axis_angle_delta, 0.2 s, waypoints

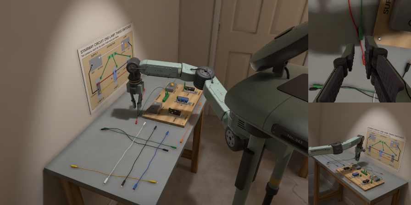R 815 143 77, 0 0 -100, -78 -63 0, 17. Base. Camera -180 715 823, 69 -48 -54, -58 -81 -2

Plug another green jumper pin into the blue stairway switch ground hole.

position: 0.0 -0.1 -0.8; rotation: -0.30 -0.32 0.90 0.3
